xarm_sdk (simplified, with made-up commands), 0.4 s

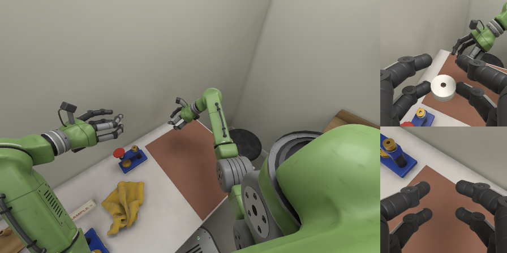R 601 -200 1067, 44 55 -71, 78 -63 0, 28, tips 18 -22 147, 18 22 146, -18 22 147, -18 -22 147. L 511 31 1283, 54 -73 -41, -81 -59 0, 27, tips 18 21 147, 18 -21 147, -18 -22 147, -18 22 146. Base. Head -27 50. Camera 102 -39 1648, 57 -29 -77, -46 -89 0
right.set_servo_cartesian([601.4, -199.8, 1067.4, -179.6, -44.6, 51.0])
right.set_gripper_position(188)
right.move_thumb(18.1, -22.4, 146.6)
right.move_index(18.4, 21.6, 146.4)
right.move_middle(-18.4, 22.1, 146.9)
right.move_ring(-18.4, -22.3, 147.0)
left.set_servo_cartesian([510.8, 31.5, 1283.1, -179.6, -65.8, -54.1])
left.set_gripper_position(179)
left.move_thumb(18.5, 21.5, 146.7)
left.move_index(18.4, -21.1, 146.6)
left.move_middle(-18.4, -21.8, 146.6)
left.move_ring(-18.4, 21.8, 146.5)
base.move(0.0, 0.0, 0.0)
head.move(-27.1, 50.1)

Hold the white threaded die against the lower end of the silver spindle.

right.set_servo_cartesian([600.9, -197.8, 1068.0, -179.8, -44.5, 51.1])
right.set_gripper_position(190)
right.move_thumb(18.1, -22.8, 146.4)
right.move_index(18.4, 21.7, 146.3)
right.move_middle(-18.4, 22.0, 147.0)
right.move_ring(-18.4, -22.3, 147.2)
left.set_servo_cartesian([510.3, 33.9, 1283.2, -179.7, -65.8, -54.0])
left.set_gripper_position(181)
left.move_thumb(18.5, 21.0, 146.5)
left.move_index(18.4, -21.0, 146.7)
left.move_middle(-18.4, -13.0, 143.8)
left.move_ring(-18.4, 13.3, 144.1)
base.move(-0.1, 0.8, 0.0)
